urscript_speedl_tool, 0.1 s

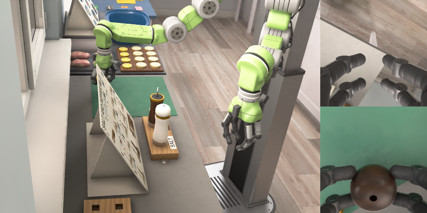R -192 842 1574, -1 100 0, -40 0 -92, 36, tips 19 -26 130, 18 26 130, -18 27 130, -18 -27 130. L 283 658 926, 1 100 0, 60 0 -80, 21, tips 18 18 147, 18 -18 147, -18 -18 146, -18 18 147. Base. Camera 887, 4 51 86, 100 -8 0

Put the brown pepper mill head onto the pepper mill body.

speedl(in_tool([0.177, 0.097, -0.135, 0.04, 0.03, -0.09]), a=5) # right
rq_move(211) # right
set_thumb([0.000, 0.000, 0.000]) # right
set_index([0.000, 0.000, 0.000]) # right
set_middle([0.000, 0.000, 0.000]) # right
set_ring([0.000, 0.000, 0.000]) # right
speedl(in_tool([0.000, 0.000, 0.000, 0.00, 0.00, 0.00]), a=5) # left
rq_move(212) # left
set_thumb([0.000, 0.000, 0.000]) # left
set_index([0.000, 0.000, 0.000]) # left
set_middle([0.000, 0.000, 0.000]) # left
set_ring([0.000, 0.000, 0.000]) # left
set_base([0.000, 0.000, 0.00])
